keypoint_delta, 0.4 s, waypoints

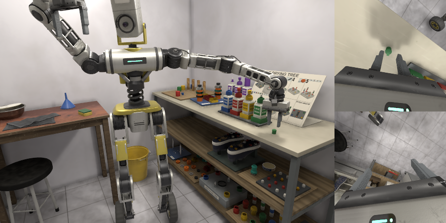R -324 -59 774, 0 100 0, 92 0 -38, 110. L 521 397 1006, 2 100 2, -71 0 71, 36. Base. Camera 1231, -1 30 96, 100 4 0

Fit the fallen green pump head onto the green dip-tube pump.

R500500500 L507538500494501494497501497 B500500500
